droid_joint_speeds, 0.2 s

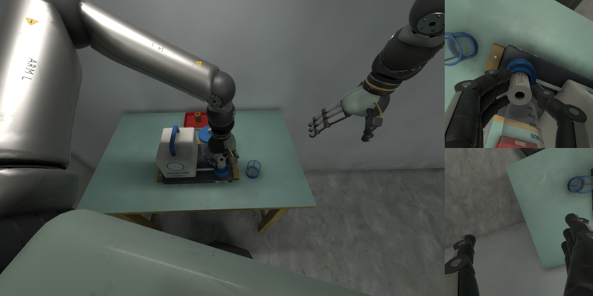R joints 134 35 -127 102 -74 32 60, 534 -237 259, 0 0 -100, 0 100 0, 126, tips 0 -75 145, 23 74 147, 0 74 147, -23 74 147. L joints 116 23 -123 118 -59 11 125, 447 104 101, 0 -1 -100, -57 82 0, 31, tips 0 26 145, 23 -18 146, 0 -23 147, -23 -20 146. Torso joints 680. Base. Camera 127 18 618, 58 15 -80, 25 -97 0

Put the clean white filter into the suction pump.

[0.00, 0.00, 0.00, 0.00, 0.00, 0.00, 0.00, 0.00, 0.000, 0.000, 0.000, 0.000, 0.000, 0.000, 0.000, 0.000, 0.000, 0.000, 0.000, 0.000, 0.01, 0.01, 0.01, 0.01, -0.01, 0.01, 0.00, 0.66, 0.000, 0.016, 0.000, 0.000, -0.027, 0.005, 0.000, -0.016, 0.000, 0.000, -0.018, 0.003, 0.000, 0.000, 0.000, 0.00]
